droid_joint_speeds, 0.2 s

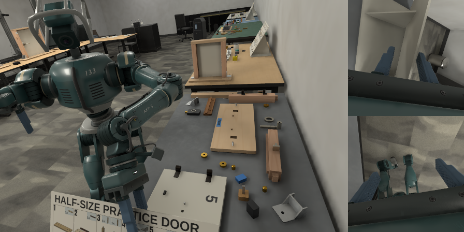R joints 97 41 -65 111 -73 115 -105, 382 -166 1094, 0 0 -100, 0 -100 0, 110. L joints 89 29 -86 66 60 -68 112, 705 221 971, 58 9 -81, 77 -36 52, 45. Torso joints 354. Base. Camera 1006 316 1378, -88 6 -48, 14 98 -14

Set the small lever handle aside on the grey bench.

[0.00, 0.00, 0.00, 0.01, 0.00, 0.00, 0.00, 0.00, 0.05, 0.07, 0.03, 0.17, 0.00, -0.10, 0.06, 0.59, 0.000, 0.000, 0.000, 0.00]
